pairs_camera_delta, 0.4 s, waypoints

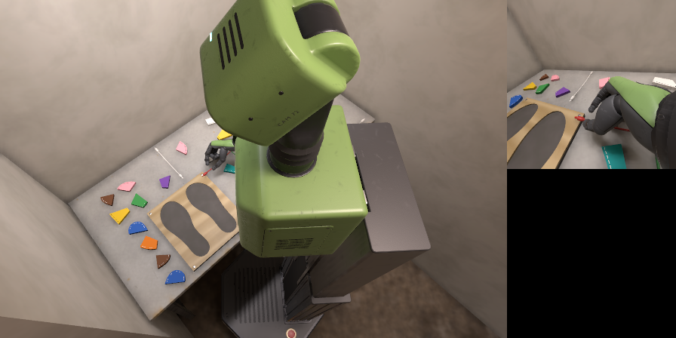R -164 -16 1221, -44 83 36, -77 -55 32, 7, tips 15 31 124, 16 63 125, 6 43 74, -10 40 66. Base. Camera 1105, 1 -49 -87

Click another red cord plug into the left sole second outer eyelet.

position x=+1 y=+2 z=+4 rotation rx=-1.0 ry=-1.8 rz=+1.1 grip=+2 thumb thumb_x=+0 thumb_y=-1 thumb_z=+0 index index_x=+0 index_y=+1 index_z=+0 middle middle_x=+0 middle_y=+0 middle_z=+0 ring ring_x=+0 ring_y=+0 ring_z=-1
